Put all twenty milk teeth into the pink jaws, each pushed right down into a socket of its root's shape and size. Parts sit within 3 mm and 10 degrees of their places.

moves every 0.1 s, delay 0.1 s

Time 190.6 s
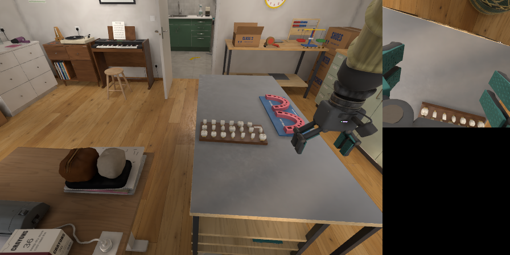C537 R592590345500600501400500507112e534458272 E504537

hold
E492501
E472502
E443505
E410508
E381510
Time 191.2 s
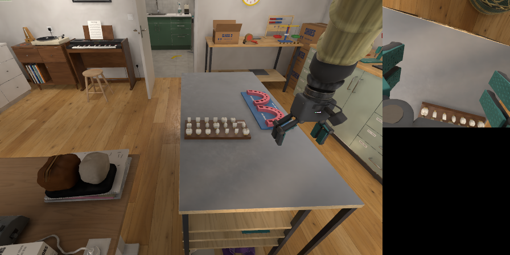C539 R559590365500600501402500481112e522457279 E489538

E359512
E345513
E342514
E348513
E363512
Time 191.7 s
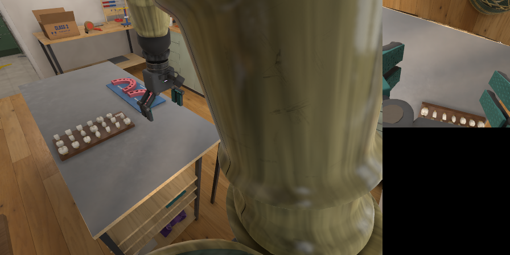C543 R442589366499600500446500416112e478456281 E443542

E387510
E419507
E453504
hold
hold
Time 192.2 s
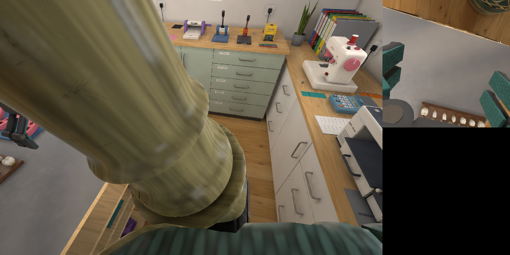C544 R398588338499600500479500402112e462455270 E422544

hold
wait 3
E503500
E520500
E549501
E584502
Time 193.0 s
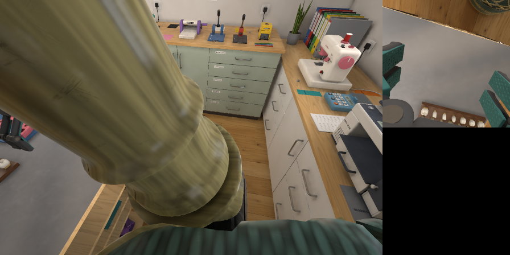C544 R402588342499600500475500403112e463455272 E424544

E612502
E627503
E625503
E608502
E576501
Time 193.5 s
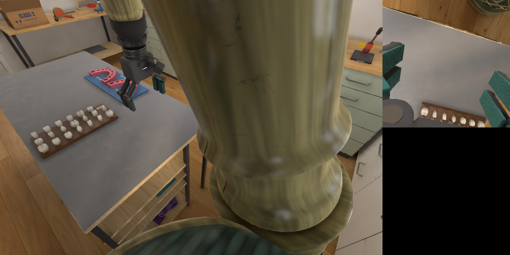C545 R489588378500600500422500438112e496455285 E462545

hold
hold
hold
hold
hold
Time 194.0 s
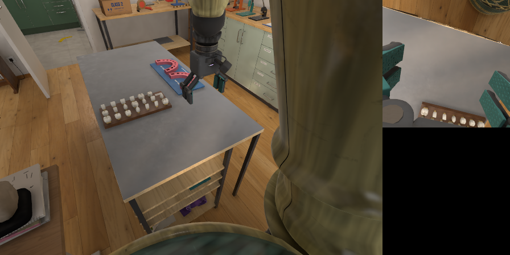C545 R511588378500600500414500450112e504455285 E470545

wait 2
B500500498
B501500494
B502500487
R500500500 B503500479
R501500500 B504500472
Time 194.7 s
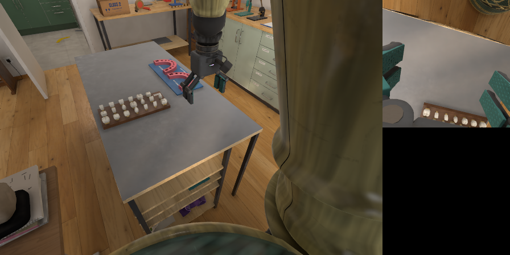C545 R511588378500600500414500450112e504455285 E470545

B504500466
B505500460
B506500453
R501500500 B507500447
R501500500 B508500442
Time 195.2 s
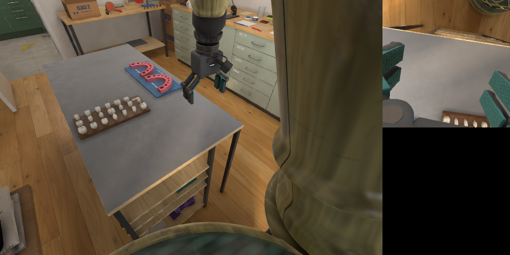C545 R511588378500600500414500450112e506455286 E470545

B509500437
B509499432
B510499427
B510499424
R501500500 B511499422
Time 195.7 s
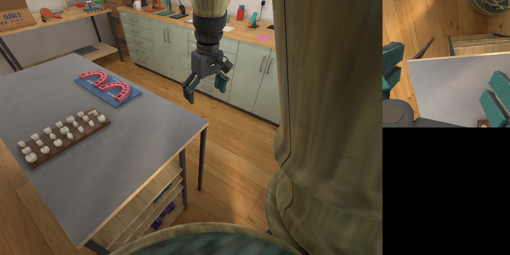C545 R512588378500600500414500450112e506455286 E470545

B511499420
B511499417
B511499416
B512499415
B512499415
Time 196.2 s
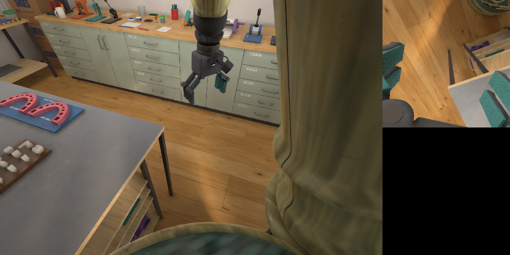C545 R512588378499600500414500450112e506455286 E470545

B511499415
B511499417
B511499419
B511499420
B510499423
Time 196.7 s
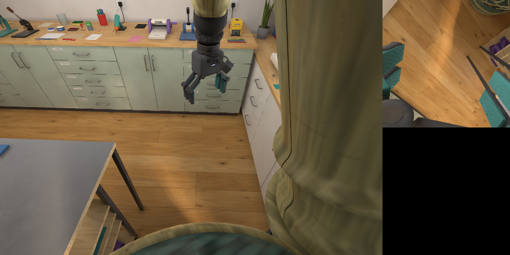C545 R512588378499600500414500450112e506455286 E470545

B510499427
B510499431
B509499435
B508499440
R499499499 B507499445
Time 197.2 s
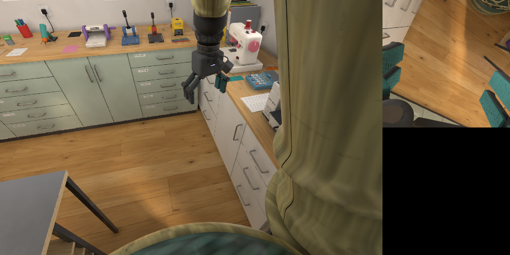C545 R512588378499600500414500450112e506455286 E470545

B506499451
B506499457
B505499463
R499500500 B504499470
B503500477
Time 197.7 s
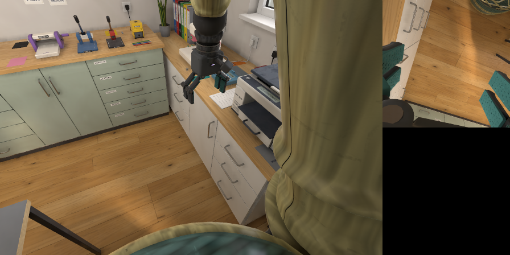C545 R511588378499600500414500450112e505455285 E470545

B502500483
R498500500 B501500490
hold
hold
hold
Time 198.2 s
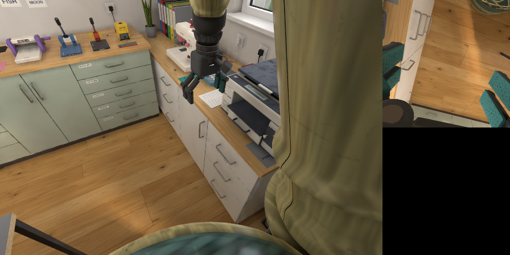C545 R511588378500600500414500450112e504455285 E470545

B503500500
B509500500
B516500500
B524500500
B531500500
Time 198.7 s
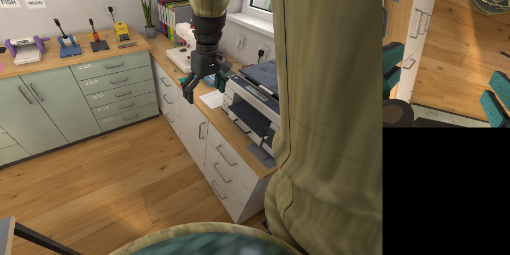C545 R511588378500600501414500450112e503455287 E470545

B538500500
B545500500
B551500500
B556500499
B560500498
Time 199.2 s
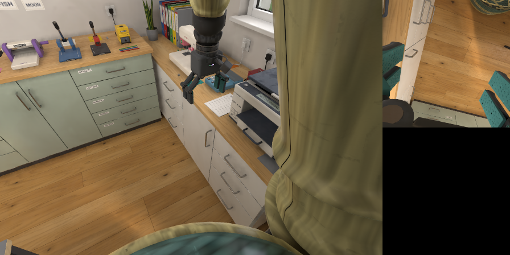C545 R511588378500600501414500450112e503455288 E470545

B564500498
B568500497
B570500497
B572500497
B572500497
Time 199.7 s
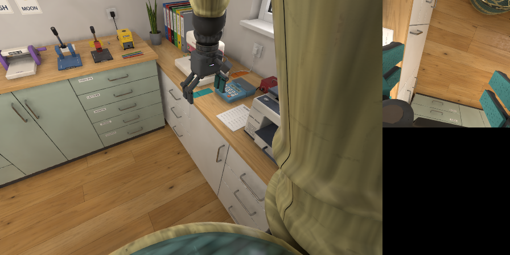C545 R511588378500600500414500450112e502455289 E470545

B572500496
B572500497
B570500497
B567500497
B564500497
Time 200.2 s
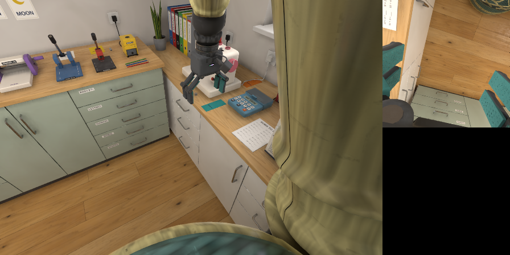C545 R511588378500600500414500450112e503455288 E470545

B560500497
B555500497
B549500498
B543500498
B537500498
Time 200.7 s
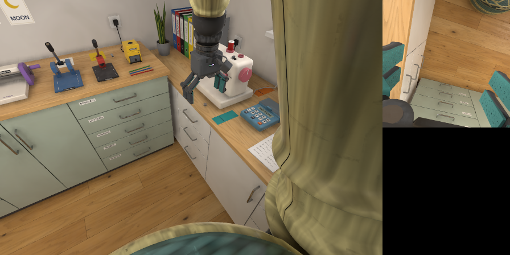C545 R511588378500600500414500450112e503455287 E470545

B531500499
B524500499
B516500499
B507500500
B503500502
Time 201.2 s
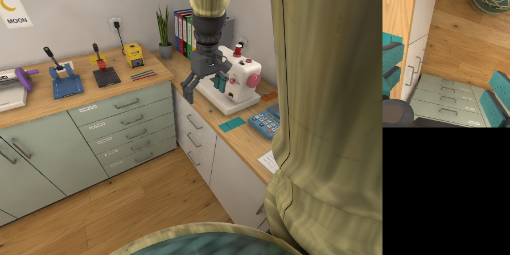C545 R511588378500600500414500450112e504455285 E470545

B506500506
B511500513
B517500520
R498501501 B523501527
B528501535
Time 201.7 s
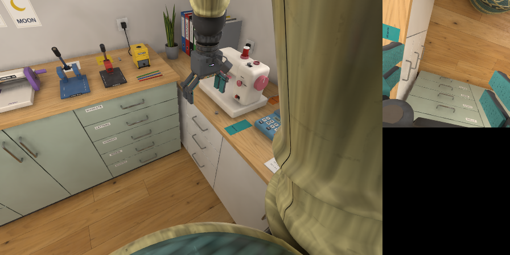C545 R511588378499600501414500450112e504455285 E470545

R498500500 B534501540
B539502545
B544502552
R498500500 B549503557
B553503562
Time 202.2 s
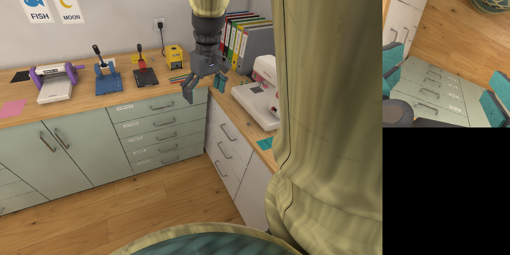C545 R511588378499600501414500450112e501455288 E470545

B557503565
R499500500 B561504570
B564505575
B566505576
B568505578
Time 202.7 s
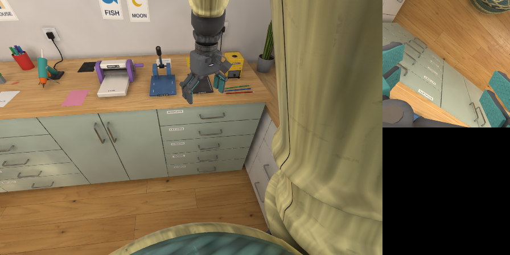C545 R511588378500600500414500450112e500455288 E470545

B570505581
B571506582
B572506584
B573506583
R499499499 B573506583
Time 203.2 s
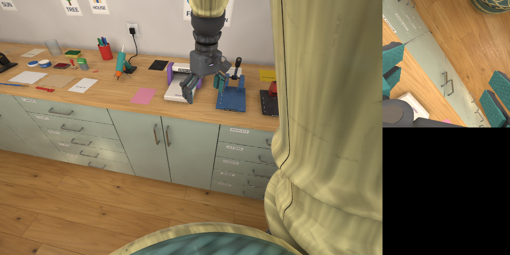C545 R511588378500600500414500450112e500455288 E470545

B572506583
B570506581
B569506579
B567506577
B564505573
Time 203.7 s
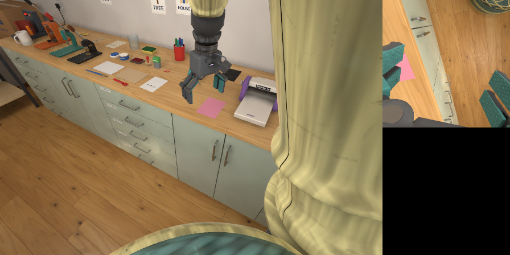C545 R510588378500600500414500450112e500455288 E470545

B561505569
B559505567
B555504562
B550504555
R501499498 B545503550
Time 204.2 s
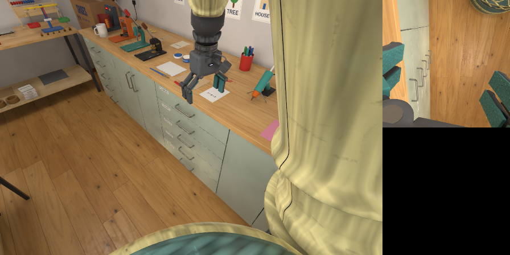C545 R511588378500600500414500450112e501455287 E470545

B541503543
R501499499 B536502537
B531502531
B525501525
R501499498 B520501517
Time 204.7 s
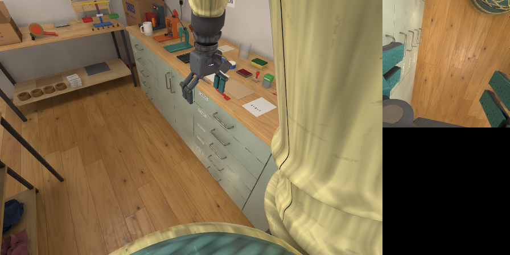C545 R511588378500600500414500450112e503455286 E470545

R503499498 B514501512
B508501507
hold
B501501505
B501501512
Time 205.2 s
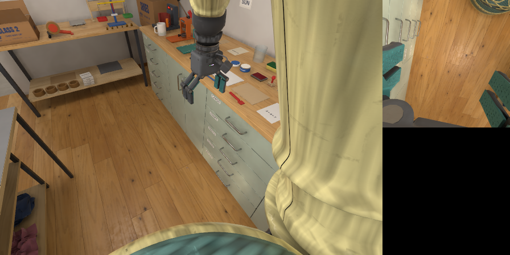C545 R511588378500600500414500450112e504455285 E470545

B502501519
B504501525
R498500500 B505501530
R498500500 B505501534
B506501539
